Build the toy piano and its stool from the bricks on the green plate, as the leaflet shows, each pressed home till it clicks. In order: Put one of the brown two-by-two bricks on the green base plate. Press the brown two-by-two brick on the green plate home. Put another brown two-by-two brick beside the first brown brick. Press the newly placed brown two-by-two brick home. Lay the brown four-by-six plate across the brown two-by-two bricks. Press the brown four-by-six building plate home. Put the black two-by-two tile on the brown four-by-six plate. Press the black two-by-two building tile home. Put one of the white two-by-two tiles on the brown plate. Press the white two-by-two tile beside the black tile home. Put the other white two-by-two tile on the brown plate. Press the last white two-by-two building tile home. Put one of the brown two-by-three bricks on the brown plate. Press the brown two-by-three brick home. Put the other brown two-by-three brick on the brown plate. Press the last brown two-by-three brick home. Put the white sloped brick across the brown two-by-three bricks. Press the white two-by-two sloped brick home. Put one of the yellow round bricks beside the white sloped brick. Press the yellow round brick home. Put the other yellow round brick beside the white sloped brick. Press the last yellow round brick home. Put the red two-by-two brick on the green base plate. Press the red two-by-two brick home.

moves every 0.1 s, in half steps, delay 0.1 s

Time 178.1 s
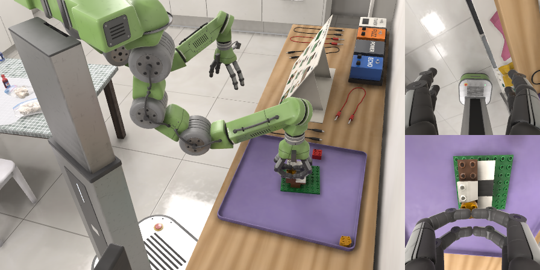C539 R552745496501600497598498481000t518491624i518506624m482507628r482493628e477702501 L504736633500600500568500427126t518574647i518426647m482426647r482574647e438694600

hold
R492532499
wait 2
R494516500
R496498499t500498506i500501505m500499500
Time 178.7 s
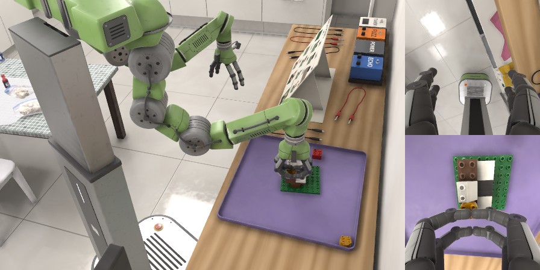C539 R552746496501600497598498481000t518492623i518506624m482507628r482493628e477702501 L504736633500600500568500427126t518574647i518426647m482426647r482574647e438694600

R504476489495492502500t500494506i500505505m500504501r500496501
R515458473496478500500t500488505i500514504m500513502r500488502
R529468442500456500500t500485503i500518503m500518503r500482503
R543492416502436501500t500488502i500516502m500516502
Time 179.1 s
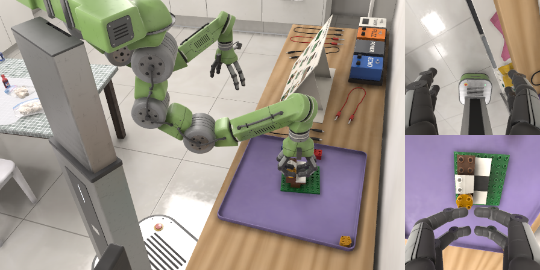C539 R555740492500600496600500493014t518484630i518513629m482513629r482487629e480699501 L504736633500600500568500427126t518574647i518426647m482426647r482574647e438694600

R553508402500424500500r500490501
R559514398500420500500t500497500
R559514398500420500500t500499499
R558512400503420499500
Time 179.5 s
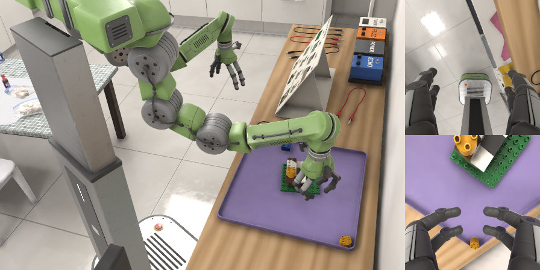C539 R567742471500600498588501547036t518474631i518526631m482526631r482474631e491694493 L504736633500600500568500427126t518574647i518426647m482426647r482574647e438694600

R556512399501418498500
R555512401500420500500
R553514407500426500500
R547516417501434498500
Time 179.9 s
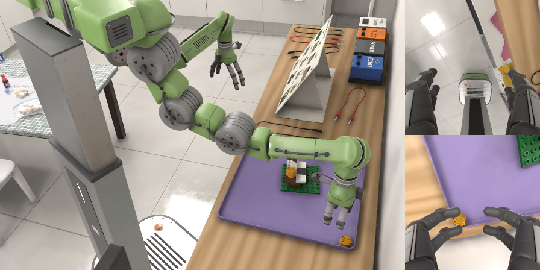C539 R580746449500600500546500589036t518474630i518526631m482526631r482474631e506685481 L504736633500600500568500427126t518574647i518426647m482426647r482574647e438694600

R532518444499454497500
R516516470497476497500
R504510489498490499500
hold
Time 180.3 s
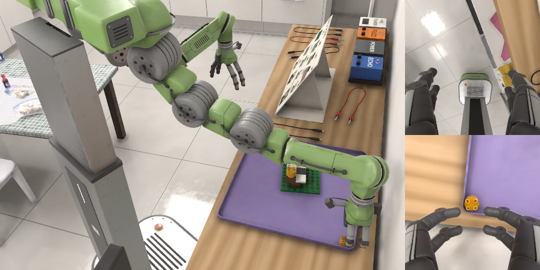C539 R586750439500600501518499598036t518474630i518526631m482526631r482474631e517675472 L504736633500600500568500427126t518574647i518426647m482426647r482574647e438694600

R497498501499500497500
hold
hold
hold
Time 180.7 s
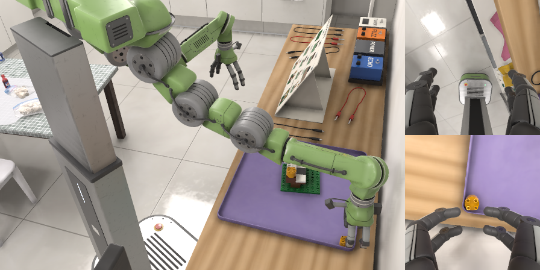C539 R586750439500600500518500598036t518474630i518526631m482526631r482474631e517675472 L504736633500600500568500427126t518574647i518426647m482426647r482574647e438694600

R496506500
R496516500
R497526501
R497530501
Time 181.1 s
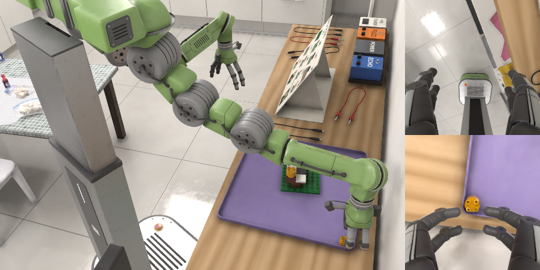C539 R586753438500600500518500598036t518474630i518526631m482526631r482474631e517675472 L504736633500600500568500427126t518574647i518426647m482426647r482574647e438694600

R497526501
R496520500
R496510500
hold
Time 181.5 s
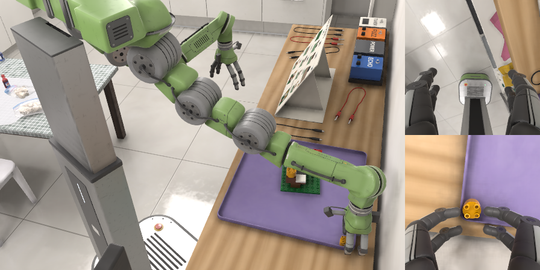C539 R586759439500600500518500598036t518474630i518526631m482526631r482474631e519675471 L504736633500600500568500427126t518574647i518426647m482426647r482574647e438694600

hold
Rt500504500i500497500m500497500r500503500
Rt500506500i500491500m500491500r500505500
Ri500495500m500495500r500505500
Ri500495500m500495500r500505500
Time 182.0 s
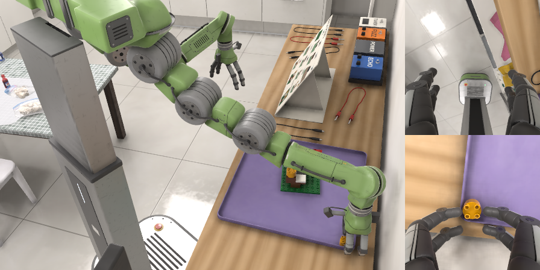C539 R586759439500600500518500598031t518477631i518524631m482524631r482476631e519675471 L504736633500600500568500427126t518574647i518426647m482426647r482574647e438694600

Rt500497500i500500499m500495500r500505500
Rr500505500
Rt500500499i500496498m500498498r500502498
Rt500504499i500493498m500497498r500504498
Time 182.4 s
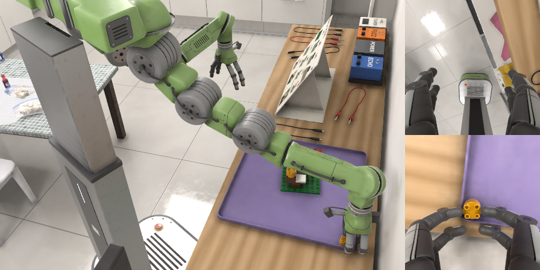C539 R586759439500600500518500598029t518476631i518522631m482517631r482482631e519675471 L504736633500600500568500427126t518574647i518426647m482426647r482574647e438694600

Rt500505499i500493498m500497498
hold
hold
hold
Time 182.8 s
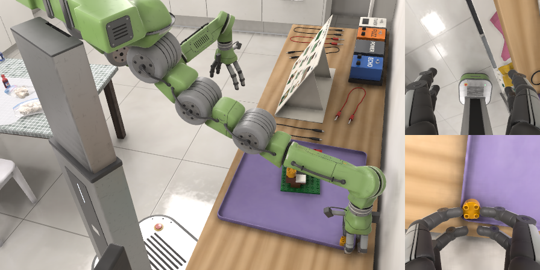C539 R586759439500600500518500598026t518478631i518520630m482514629r482485629e519675471 L504736633500600500568500427126t518574647i518426647m482426647r482574647e438694600

hold
hold
R496494500
R495486502499498502500
R495470509499494502500
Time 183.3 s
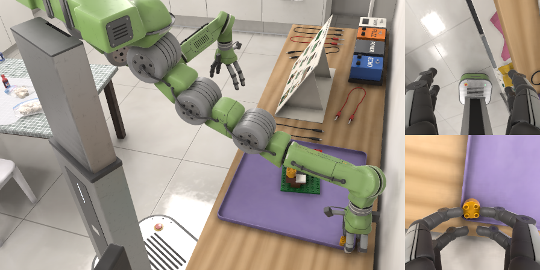C539 R586758438500600500518500598025t518478631i518519630m482514629r482485629e519675471 L504736633500600500568500427126t518574647i518426647m482426647r482574647e438694600

R489456522500488500500
R478454552500474500500e465524536 Le502500501
R466460583500456500500e452530552 Le504500501
R458468602500446500500e446530561 Le504500500
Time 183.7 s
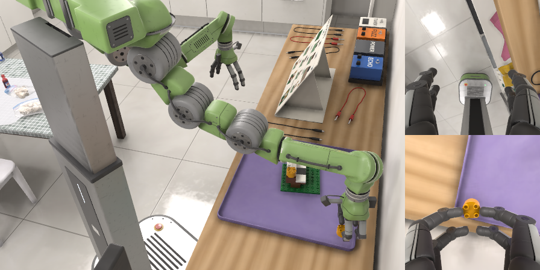C539 R583750446500600500503500600025t518478631i518519630m482514629r482485629e514679476 L504736633500600500568500427126t518574647i518426647m482426647r482574647e438695600

R457472610500442500500
R457474612501440503500
R457474610501440503500
R457474610501440503500
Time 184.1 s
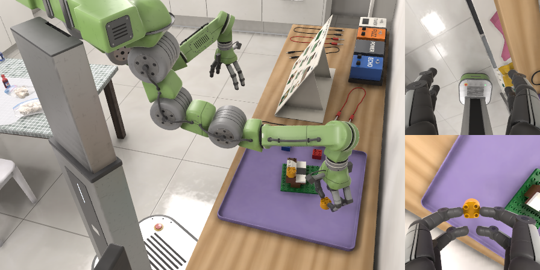C539 R575744469500600499461501592025t518478631i518519630m482514629r482485629e501685489 L504736633500600500568500427126t518574647i518426647m482426647r482574647e438695600

R457474612501440503500
R457474612502440501500
R457474612502440501500
R457474612501440503500
